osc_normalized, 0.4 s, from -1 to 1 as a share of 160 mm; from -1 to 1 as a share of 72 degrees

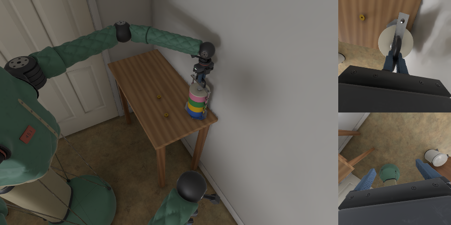R 761 -308 325, 0 0 -100, 0 -100 0, 110. L 940 409 295, 0 0 -100, 90 43 0, 11. Base. Camera 672 -508 1129, 5 63 -78, 100 -6 2

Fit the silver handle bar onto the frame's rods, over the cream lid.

[-0.001, -0.001, 0.001, 0.000, 0.000, 0.000, -1.00, 0.024, 0.015, -0.077, 0.000, 0.000, 0.000, 1.00, 0.000, 0.000, 0.000]
